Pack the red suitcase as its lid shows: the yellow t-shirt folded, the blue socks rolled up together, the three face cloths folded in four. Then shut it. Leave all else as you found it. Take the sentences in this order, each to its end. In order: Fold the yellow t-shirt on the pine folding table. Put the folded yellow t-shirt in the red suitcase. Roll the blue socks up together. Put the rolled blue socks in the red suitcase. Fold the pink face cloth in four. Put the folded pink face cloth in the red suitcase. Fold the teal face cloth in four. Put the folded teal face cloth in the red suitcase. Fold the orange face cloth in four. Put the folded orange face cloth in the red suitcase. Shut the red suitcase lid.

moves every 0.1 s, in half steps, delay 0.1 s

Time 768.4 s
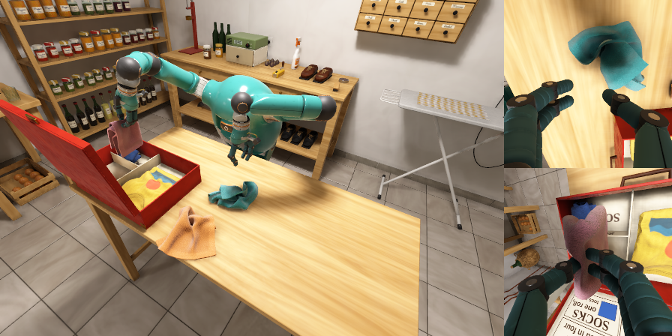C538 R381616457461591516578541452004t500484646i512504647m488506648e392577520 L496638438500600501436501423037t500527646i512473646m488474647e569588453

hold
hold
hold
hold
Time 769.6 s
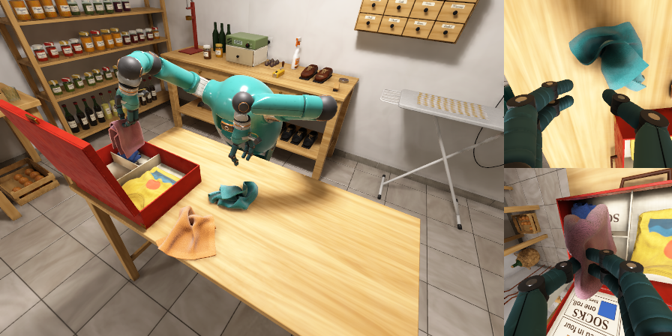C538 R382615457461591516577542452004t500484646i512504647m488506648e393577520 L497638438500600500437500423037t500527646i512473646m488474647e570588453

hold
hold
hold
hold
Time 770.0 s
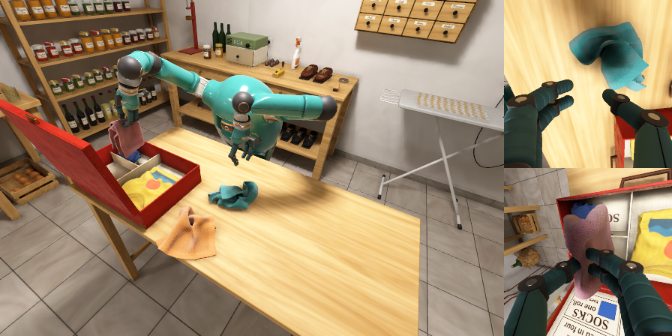C538 R382615457461591516577542452004t500484646i512504647m488506648e393577520 L497638438500600500437500423037t500527646i512473646m488474647e570588453

hold
hold
hold
hold
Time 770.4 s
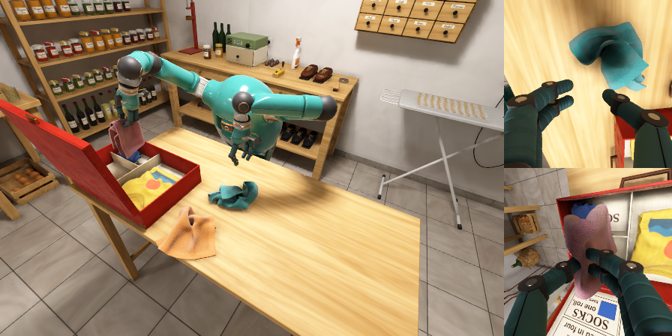C538 R382615457461591516577542452004t500484646i512504647m488506648e393577520 L497638438500600500437500423037t500527646i512473646m488474647e570588453

hold
hold
hold
hold
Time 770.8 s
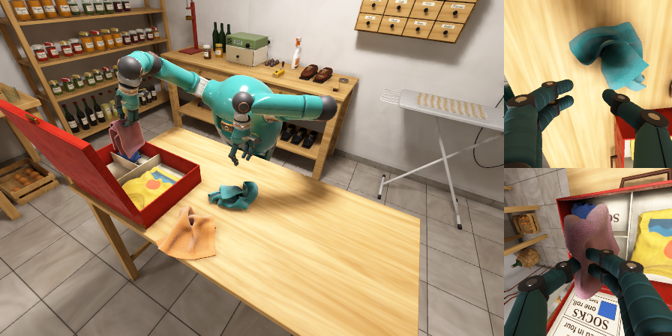C538 R382615457461591516577542452004t500484646i512504647m488506648e393577520 L497638438500600500437500423037t500527646i512473646m488474647e570588453

hold
hold
hold
hold
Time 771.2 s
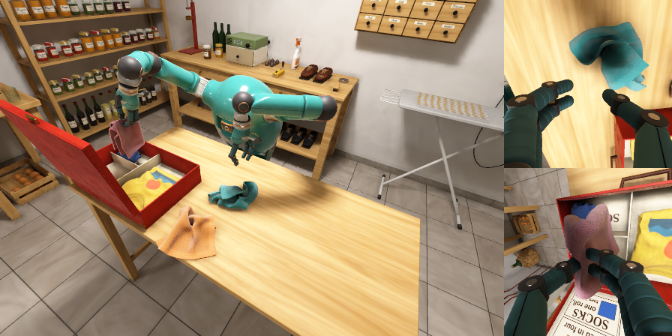C538 R382615457461591516577542452004t500484646i512504647m488506648e393577520 L497638438500600500437500423037t500527646i512473646m488474647e570588453

R486500496496500503500
R471500491493500506500
R458500487490500507500
R449500483488500508500
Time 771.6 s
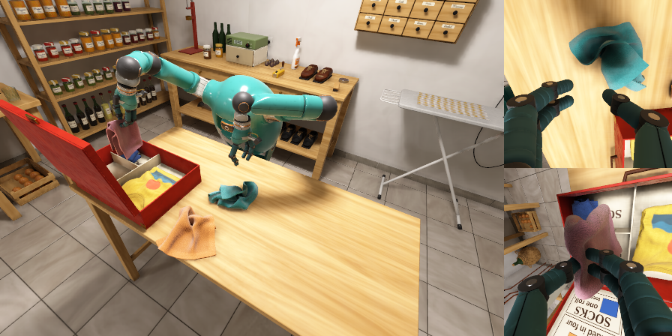C538 R380615456459590513577542451004t500484646i512504647m488506648e392578521 L497638438500600500436500423037t500527646i512473646m488474647e570588453

R447500482485500508500
R448502480485500508500
R449502481488500508500
R448504478488500508500
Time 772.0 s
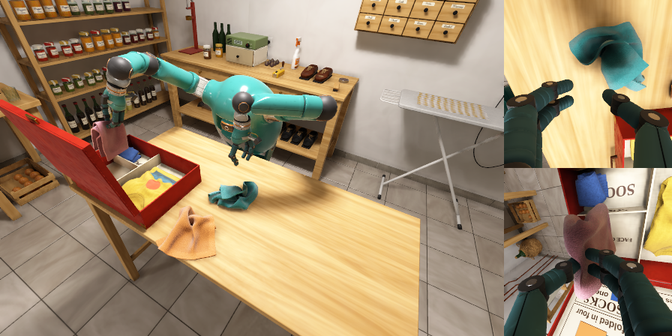C538 R368615452454589505575541448004t500484646i512504647m488506648e388579522 L497638438500600500436500423037t500527646i512473646m488474647e570588453

R446510473488500508500
R447514471489500508500
R456522475492500507500
R467528480494502508500e498512490
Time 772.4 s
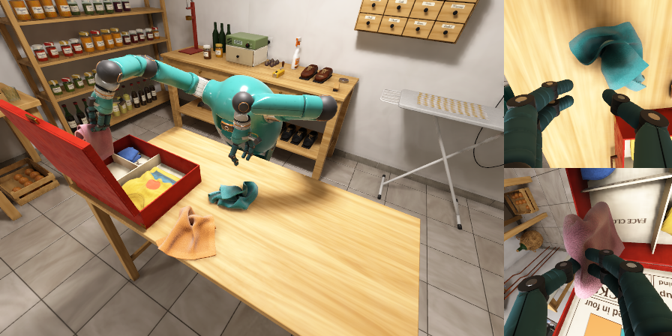C538 R357617447450586498572541444004t500484646i512504647m488506648e387582521 L497638438500600500437500423037t500527646i512473646m488474647e570588453

R481538489503504508500e505514485
R493546492511504505500e514522475
R496546494512502503500
R499536497508502502500
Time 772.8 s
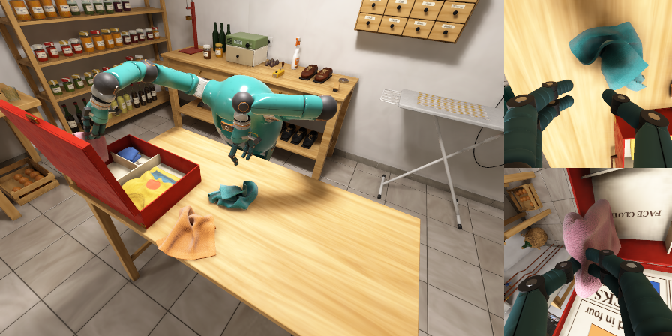C538 R352625444445584500569545444004t500484646i512504647m488506647e388586518 L497638438500600500437500423037t500527646i512473646m488474647e570588453

R500518500
hold
hold
R500500500
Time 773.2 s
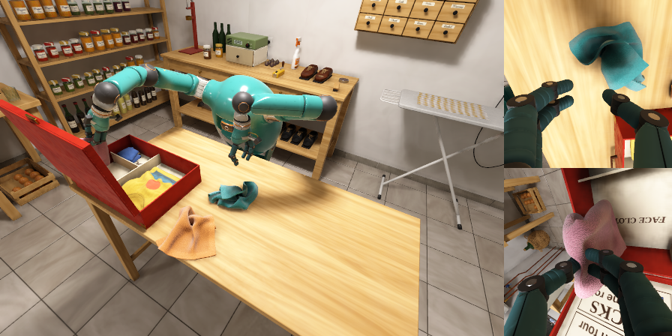C538 R352630444445583504569548445004t500483646i512504647m488506647e388589516 L497638438500600500436500423037t500527646i512473646m488474647e570588453

hold
hold
hold
hold
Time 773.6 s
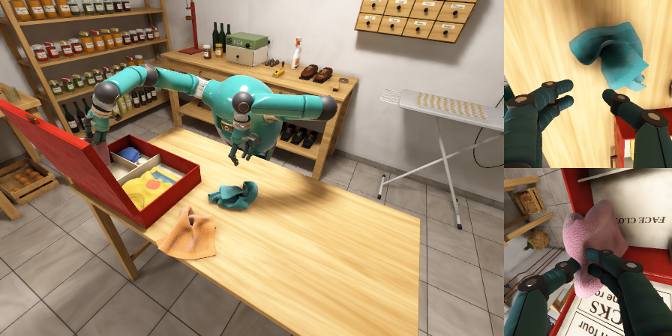C538 R352630444445583504569548445004t500483646i512504647m488506647e388589516 L497638438500600500436500423037t500527646i512473646m488474647e570588453

hold
hold
hold
hold
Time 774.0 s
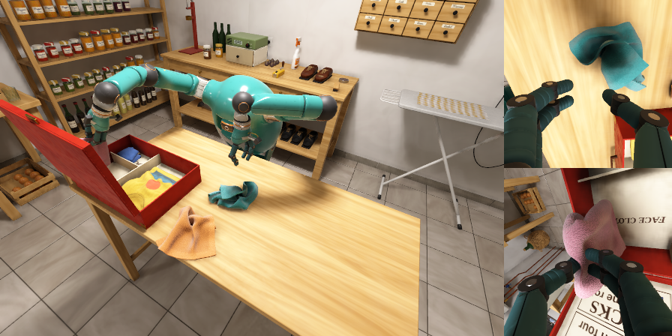C538 R352630444445583504569548445004t500483646i512504647m488506647e388589516 L497638438500600500437500423037t500527646i512473646m488474647e570588453

hold
hold
hold
hold
